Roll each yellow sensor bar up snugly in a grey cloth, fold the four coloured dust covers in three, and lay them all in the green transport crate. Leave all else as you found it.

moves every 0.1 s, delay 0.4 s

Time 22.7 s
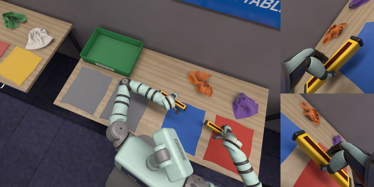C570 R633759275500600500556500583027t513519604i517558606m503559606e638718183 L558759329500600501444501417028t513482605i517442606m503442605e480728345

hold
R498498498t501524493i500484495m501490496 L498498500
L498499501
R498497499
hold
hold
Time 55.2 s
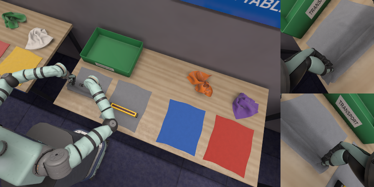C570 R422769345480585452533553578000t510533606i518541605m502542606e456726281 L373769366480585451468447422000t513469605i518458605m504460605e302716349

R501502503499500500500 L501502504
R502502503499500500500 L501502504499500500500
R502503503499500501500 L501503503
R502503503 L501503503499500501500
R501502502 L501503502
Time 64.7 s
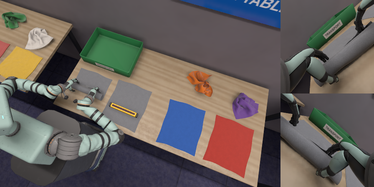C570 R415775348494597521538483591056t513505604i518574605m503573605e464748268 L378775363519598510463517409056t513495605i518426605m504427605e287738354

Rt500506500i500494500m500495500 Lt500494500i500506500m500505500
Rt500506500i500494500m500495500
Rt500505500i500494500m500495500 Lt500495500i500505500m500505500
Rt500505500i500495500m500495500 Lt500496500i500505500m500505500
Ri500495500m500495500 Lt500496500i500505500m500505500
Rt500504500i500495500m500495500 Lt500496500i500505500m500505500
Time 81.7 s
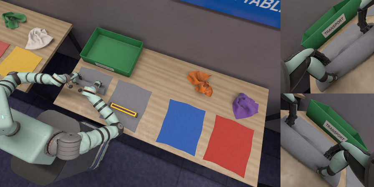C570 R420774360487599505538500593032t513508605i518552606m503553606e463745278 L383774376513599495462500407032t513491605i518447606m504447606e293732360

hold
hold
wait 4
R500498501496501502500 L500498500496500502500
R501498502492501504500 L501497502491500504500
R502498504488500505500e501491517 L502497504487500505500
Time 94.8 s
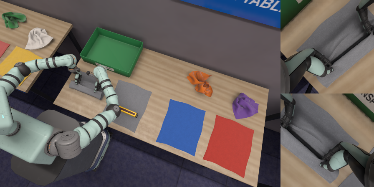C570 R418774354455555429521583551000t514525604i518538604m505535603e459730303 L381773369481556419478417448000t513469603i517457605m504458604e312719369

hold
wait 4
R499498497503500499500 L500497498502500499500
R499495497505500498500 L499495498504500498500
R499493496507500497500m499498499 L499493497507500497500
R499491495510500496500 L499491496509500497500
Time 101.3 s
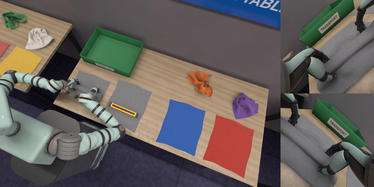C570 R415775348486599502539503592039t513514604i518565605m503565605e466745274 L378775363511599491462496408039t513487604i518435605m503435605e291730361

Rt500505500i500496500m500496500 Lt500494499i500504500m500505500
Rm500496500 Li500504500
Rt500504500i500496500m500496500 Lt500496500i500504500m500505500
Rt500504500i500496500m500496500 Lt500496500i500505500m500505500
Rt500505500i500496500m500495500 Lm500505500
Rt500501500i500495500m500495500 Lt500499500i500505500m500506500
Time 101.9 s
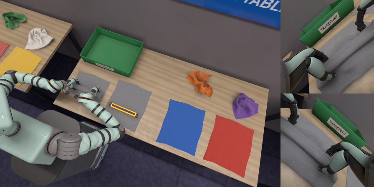C570 R415775348486599502539503592033t513516605i518561605m503562605e466745274 L378775363511599491462496408034t513484605i518438605m503439605e291730361

Ri500495500m500494500 Li500506500m500506500
Ri500494500 Li500506500m500507499
Ri500494500m500494500 Li500507500m500507499
Rt500502499i500493499m500493499 Lt500497500i500508500m500508499
Ri500492499m500493499 Lt500497499i500509499
Rt500503500i500492500m500492499 Li500510499m500502499
Rt500503500i500493500m500493499 Lt500492499i500507498m500504498
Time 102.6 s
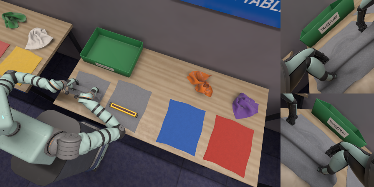C570 R415775348486599502539503592033t513512605i518558606m503558606e466745275 L378775363511599491462496408033t513488605i518443606m503443606e291730361

Rt500503500i499492499m500492499 Lt501484499i499510497m500505498
Rt500503500i499489499m500492499 Lt501478497i499513495m500507497
Ri499494498m500496498 Lt501477496i499514494
R499500499t500512499i499491496m501495497 Li499514495
Rt501520498i499488494m501494496 Lm501507497
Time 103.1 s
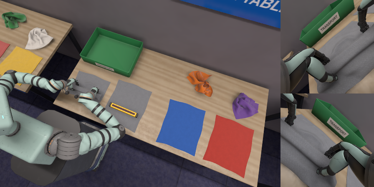C570 R415775348486599502539503592033t513507605i518552607m503553607e466745275 L378775363511599491462496408033t513492605i518447607m503446606e291730361

Rt501524497i499486494m501493497
hold
hold
R500497499 L499497500
R500495499 L499495500
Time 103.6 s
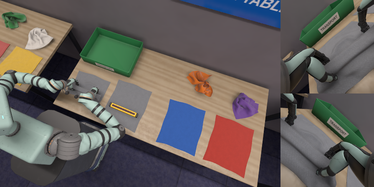C570 R415775348486599502539503592032t513506604i517550606m504551606e466745275 L378775363511599491462496408032t512491604i518447606m503446606e291730361

R500492499 L500492499501500500500
R500489499 L499489499
R500488499 L499488499
R500488499 L499489499
R500490499 L500491499
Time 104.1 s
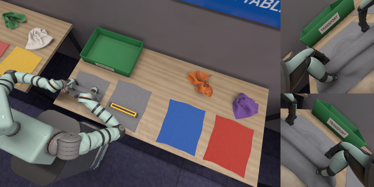C570 R415774348486599502539503592032t513506604i517550606m504551606e466745275 L378774364511599491462496408032t512491604i518447606m504446606e291730362

R500493499 L500493500
L499495500
L499497499
R499498499
hold
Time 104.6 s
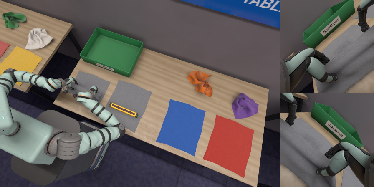C570 R415769348486599502539503592032t513506604i517550606m504551606e466744276 L378769364511599492462497408032t512491604i518447606m504446606e291728363

R500498499
hold
B498500500
B496500500
B495500500
B494500500
B492500500
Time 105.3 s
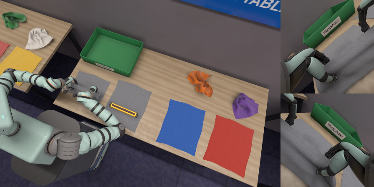C570 R415769348486599502539503592032t513506604i517550606m504551606e466744276 L378769363511599492462497408032t512491604i518447606m504446606e291727363

B491500500
B491500500
B491500501
B490500501
B490500500
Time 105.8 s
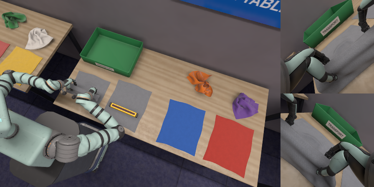C570 R414769344486599502539503592032t513506604i517550606m504551606e464744273 L377769360511599492462497408032t512491604i518447606m504446606e289727359

B490500500
B490500500
B491500500
B492500500
B493500500
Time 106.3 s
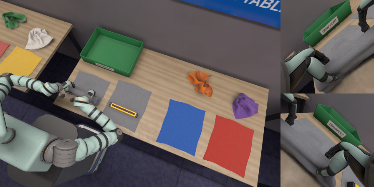C570 R411769339486599502539503592032t513506604i517550606m504551606e462744268 L374769355511599492462497408032t512491604i518447606m504446606e287727354

B494500500
B495500500
B496500500
hold
B499500500
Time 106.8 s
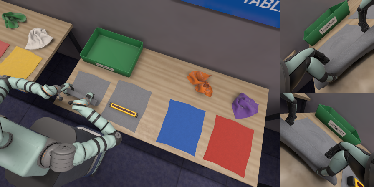C570 R410769335486599502539503592032t513506604i517550606m504551606e461744264 L373769351511599492462497408032t512491604i518447606m504446606e286727350

B497500500
B495500500
B493500500
B493500501
B494500501
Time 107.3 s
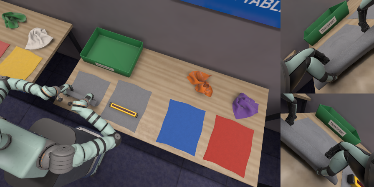C570 R409769334486599502539503592032t513506604i517550606m504551606e460744262 L372769350511599492462496408032t512491604i518447606m504446606e285727349

hold
hold
hold
hold
R499498498 L499498498
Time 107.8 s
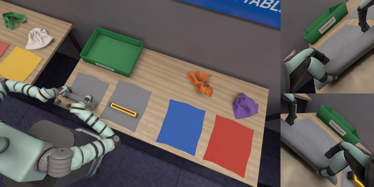C570 R408769331486599502538503592032t513506604i517550606m504551606e459744260 L371768346511599492462497407032t512491604i518447606m504446606e284727346

hold
R499499498 L499499498
R499501498 L499501498
R499504497 L499504496
R499505496 L499505495
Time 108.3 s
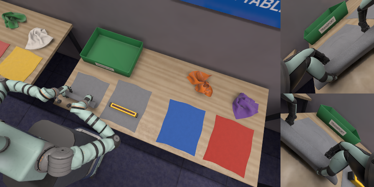C570 R408769331486599502539503592032t513506604i517550606m504551606e459744260 L371769347511599492462497407032t512491604i518447606m504446606e284727346

R499505495 L498505495
R498505495 L498505495
R498506496 L498505495
R499505496 L498506495
R499504496 L499504496
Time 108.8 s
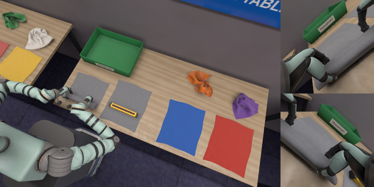C570 R408771330486599502538503592032t513506604i517550606m504551606e459745258 L370771345511599492462497407032t512491604i518447606m504446606e283729345

R499503497 L499502497
hold
hold
hold
Rt501522498i500488496m500494497 Lt501479497i499512496m500506498
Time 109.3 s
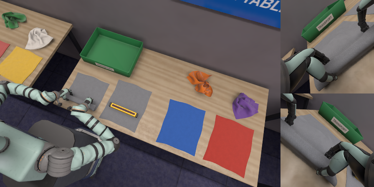C570 R407775328486599502538503592032t513506604i517550606m504551606e458746256 L370775343511599492462497407032t512491604i518447606m504446606e283731343

Rt501515499i501499499m500503499 Lt501487499i500502498m500498499
Rt500506500i501514500m500513499 Lt500496500i500489500m500488500
Rt500502500i500518499m500516499 Lt500501500i500484499m500486499
Ri500518498m500516499 Li500485499m500486500
Ri500511499m500509500 Li500491499m500493500
Ri500504500 Li500497500
hold
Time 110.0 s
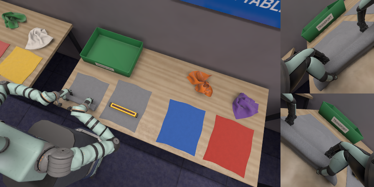C570 R407775328486599502538503592035t513510604i518557606m504558605e458746256 L370775343511599492462497407035t513488605i518441606m504440606e283731343

Ri500499500
Ri500499500m500499500
hold
hold
R499490496501500499500 L498491498502500500500
R499482494501500497500 L497483498503501501500
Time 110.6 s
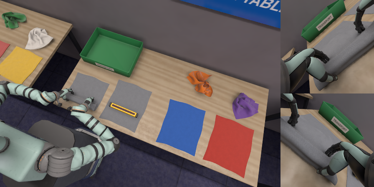C570 R407775328486599502538503592049t513509604i518570605m504570605e458746256 L370775343511599492462497407049t512491605i518430605m504430605e283731343

R500479496501500497500 L498479499503501501500
R502478502501500498500 L500479502502500501500
R506481514 L506482514501500501500
R510486525500500499500e504487520 L511487526e508484511
R513492530e505486520 L512492531
R514496531e504488516 L511495531
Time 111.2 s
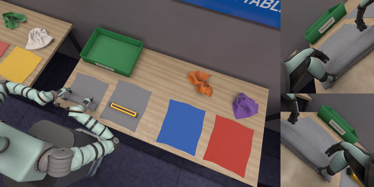C570 R407767327490599504539500592048t513509604i518570605m504569605e458746258 L369767343510599496462500408049t512491605i518430605m504430605e283729345

R515498529500500498500 L509498531501500501500
R516499527500500497500 L507500530502500503500
R516502526499500496500 L507502530502500504500
R517503526499500495500 L507503531503500504500
R516504526499500496500 L507505530503500504500
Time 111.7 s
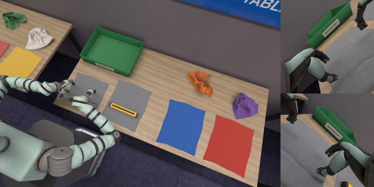C570 R414764342491600503539501592048t513509604i518570605m504569605e459740266 L375764358509599495461499408049t512491605i518430605m504430605e287723349

R515506526499500497500 L507506528502500503500
R513508524500500497500 L507508526
R511510521 L507509524501500501500
R508511516 L506511517
R505511511 L504511510
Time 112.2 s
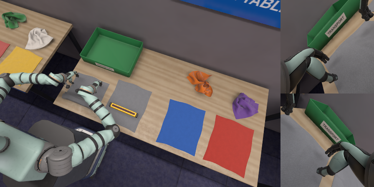C570 R423766357498600500539501592048t513509604i518570605m504569605e458735274 L379766376501600499461499408049t512491605i518430605m504430605e293721351

R502506505 L502506504
hold
hold
hold
R500500499t500503500i500497500m500497500 L500500499t500496500i500503500m500503500
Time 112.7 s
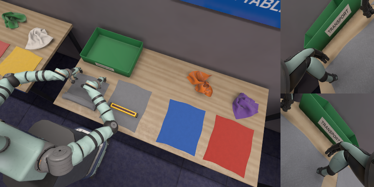C570 R428772367500600500539500592048t513509604i518570605m504569605e456734279 L382772386500600499461499408049t512491605i518430605m504430605e299722351

R500503500t500505500i500495500m500495500 L500502500t500494500i500505500m500505500
R500505500t500505500i500495500m500495500 L500504500501500500500m500505500
R500506500t500501500i500499500m499500500 L500506499t500499500i500501500m500501500
R500507500t500505500i500497500m500498500 L500507499t501495499i500504499m500502499
R500507500t500501500i500498500 L500507499t500499500i500502500m500502500
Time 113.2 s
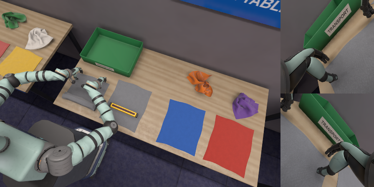C570 R428773367500600500539500592044t513511604i518568605m504567605e455734279 L382773386500600500461500408044t512489605i518432605m504432605e299722351

R500505500t500504500i500497500 L500505499t500496500i500503500m500502500
R500503500t500510498i500493499m500496499 L500503500t501491499i500506500m500504500
Rt499500500i500501500m499500500 Lt500501500i499500500m500501500
R499500499t500498500i500502500m500501500 Li500499500
Li500497500m500498500
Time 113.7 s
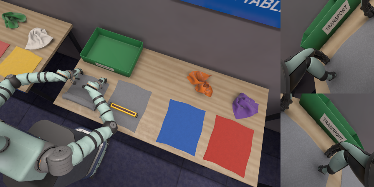C570 R429777367500600500539500592036t513515605i518563605m504564605e454735279 L382777386500600500461500408036t513484604i518436605m504436605e300724350

Rm500502501 Li500497500
Rt500497501i500503501
hold
Rt500496501
Rt500496500 Lt500502501
Rt500502500i500497500m500498500 Lt500499500i500501500m500502500
R500501498t500506500i500494500m500495500 L499500498t500496500i500504500m500504500
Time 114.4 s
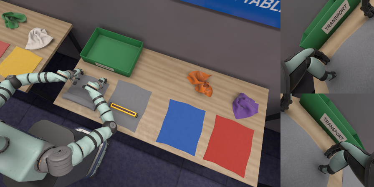C570 R429778367500600500539500592034t513516605i518563605m503563605e454735279 L382778386500600500461500408035t513484604i518437605m504437605e300724350

R499501497t500506500i500494500 L499501497t500495500
R499501497t500506500i500494500m500495500 L499501497i500504500m500504500
R499501497t500506500i500493500m500495500 L498501497t500496500i500504500m500504500
R499501497t500506500i500493500m500495500 L498502498t500496500i500504500m500504500
R499501497t500505500i500493500m500495500 L499502498t500496500i500504500m500504500
Rt500506499i500493499m500495500 L499502497t500496500i500504500m500504500
R499501498t500507499i500493499m500495500 L498502497t500496500i500504500m500504500
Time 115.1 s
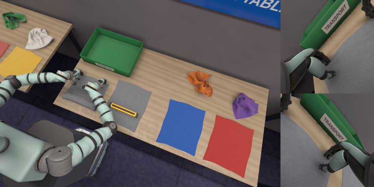C570 R428778367500600501539499592023t512521605i518557606m503557605e454736278 L382778385500600500461500408026t513479604i518441605m504442605e299725350

R499501497i500493500m500495500 L498501498t500496500i500504500m500504500
R499501497t500505500i500495500m500495500 L499502498t500496500i500504500m500504500
R499501497t500504500i500494499m500495500 L499502497t500496500i500504500m500504500
R499501497t500504500i500493498m500495500 L498502497t500495500i500504500m500504500
Rt500505500m500495500 Lt500496500i500505500m500504500
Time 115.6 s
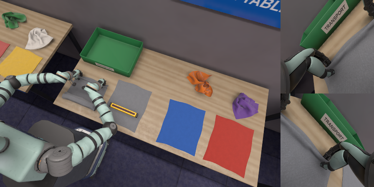C570 R428778365500600501539499592007t512528604i518547606m503549605e455736278 L382778384500600500461500408016t513475604i518446605m504447605e299725350

R500501498t500505500m500495500 L499501499t500495500i500505500m500504500
Rt500502500i500499500m500495500 L500502499t500495500i500505500m500504500
R500502499t500504499i499498499m500499499 L500502499t500495500i500505500m500504500
R500502499t501511496i499493497m500497498 Lt500494500i500505500m500505500
R500501499t501517494i499489496m501495497 Lt500493500i500506499m500505500
